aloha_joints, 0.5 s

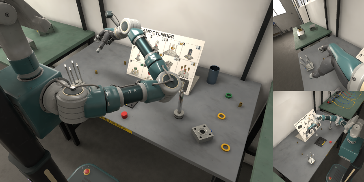R joints 76 37 -59 104 110 -62 35, 455 78 286, -54 55 -64, 72 70 -1, 94, tips 15 -8 124, 24 101 125, 6 101 126, -10 40 66, -22 39 60. Torso joints 632. Base. Camera -184 -584 771, 61 42 -67, 53 -85 -6
[1.319, 0.645, -1.023, 1.817, 1.917, -1.074, 0.613, 0.98, 0.015, -0.008, 0.124, 0.024, 0.101, 0.125, 0.006, 0.101, 0.126, -0.010, 0.040, 0.066, -0.022, 0.039, 0.060, 0.632, 0.000, 0.000, 0.000]

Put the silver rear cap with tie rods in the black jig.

[1.247, 0.321, -1.153, 1.627, 1.862, -1.154, 0.270, 0.98, 0.015, -0.008, 0.124, 0.024, 0.101, 0.126, 0.006, 0.101, 0.126, -0.010, 0.040, 0.067, -0.022, 0.040, 0.060, 0.632, 0.000, 0.000, 0.000]
